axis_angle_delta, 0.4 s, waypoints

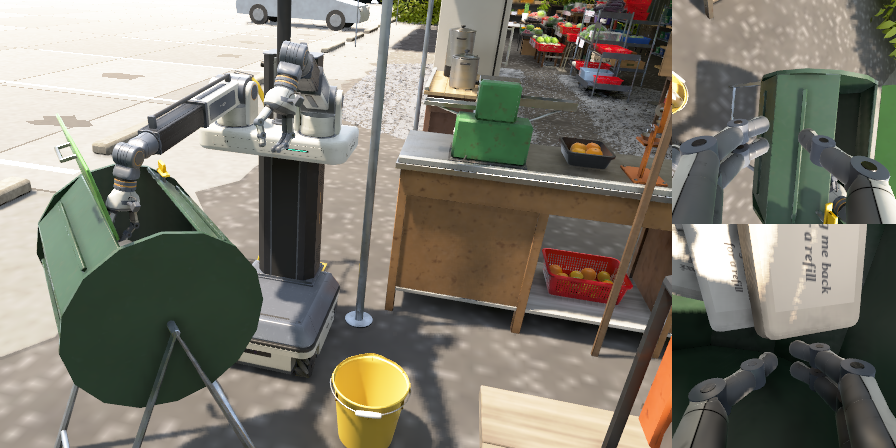R 768 -225 851, 23 -10 -97, 86 -45 25, 11, tips 0 -15 145, 12 13 146, -12 13 147. L 696 209 1167, 50 -9 -86, 66 -61 44, 27, tips 0 23 146, 12 -22 146, -12 -22 146. Camera 1960 660 1570, -89 -18 -42, -23 97 6

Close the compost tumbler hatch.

right position: -1.6 2.3 15.0; rotation: 0.81 -0.12 -0.58 8.1; gripper: 4.3; thumb: 0.0 -1.6 0.0; index: 0.0 1.6 0.0; middle: 0.0 1.6 0.0
left position: 0.0 0.0 0.0; gripper: 2.7; thumb: 0.0 0.0 0.0; index: 0.0 0.0 0.0; middle: 0.0 0.0 0.0
